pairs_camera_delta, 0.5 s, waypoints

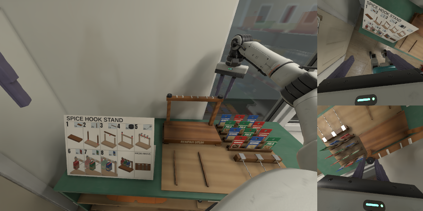R 353 -61 636, 0 81 59, -79 -36 50, 35. L -302 8 172, 0 81 59, 87 -29 41, 128. Base. Head -30 36. Camera 1386, 0 -81 -59

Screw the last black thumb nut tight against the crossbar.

R: position x=+0 y=+0 z=+0 rotation rx=+0.1 ry=+0.1 rz=+0.2 grip=-20 | L: position x=+0 y=+0 z=+0 | base forward=+0 left=+0 turn_left=+0.0 | head pan=+0.1 tilt=+0.0
